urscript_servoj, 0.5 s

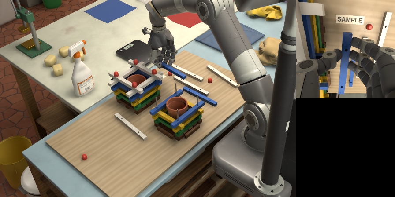R joints 17 43 5 76 -26 72 59, 698 -168 160, 1 -3 -100, 0 -100 3, 12, tips 0 -19 175, 30 18 178, 0 17 178, -30 15 178. Torso joints 745. Base. Camera -416 905 1244, 58 -50 -64, -70 -71 -9
servoj([0.3020, 0.7451, 0.0887, 1.3218, -0.4469, 1.2530, 1.0316])
rq_move(235)
set_thumb([0.000, -0.019, 0.175])
set_index([0.030, 0.018, 0.178])
set_middle([0.000, 0.017, 0.178])
set_ring([-0.030, 0.015, 0.178])
set_torso([0.745])
set_base([0.000, 0.000, 0.0000])

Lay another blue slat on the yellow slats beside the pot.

servoj([0.2904, 0.3937, 0.1207, 1.7698, -0.4357, 1.1406, 1.1243])
rq_move(255)
set_thumb([0.000, 0.005, 0.164])
set_index([0.030, 0.006, 0.173])
set_middle([0.000, 0.005, 0.173])
set_ring([-0.030, 0.002, 0.173])
set_base([0.000, 0.000, -0.0006])
